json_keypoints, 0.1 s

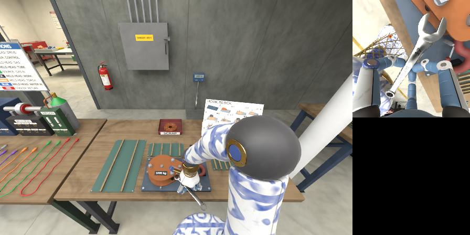R 336 87 70, 1 -1 -100, 60 -80 1, 12, tips 0 -21 133, 6 7 129, -9 8 130. Base. Camera 27 151 745, 80 0 -60, -1 -100 0
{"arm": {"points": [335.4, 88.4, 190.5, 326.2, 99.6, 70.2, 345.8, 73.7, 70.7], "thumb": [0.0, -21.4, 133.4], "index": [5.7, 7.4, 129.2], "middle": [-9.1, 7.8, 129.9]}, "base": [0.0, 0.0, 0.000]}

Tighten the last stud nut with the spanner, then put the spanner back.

{"arm": {"points": [335.3, 87.9, 191.3, 329.7, 94.0, 71.2, 341.8, 78.0, 71.5], "thumb": [0.0, -14.5, 129.6], "index": [6.2, 2.7, 128.4], "middle": [-7.9, 4.4, 127.9]}, "base": [0.0, -0.1, 0.000]}
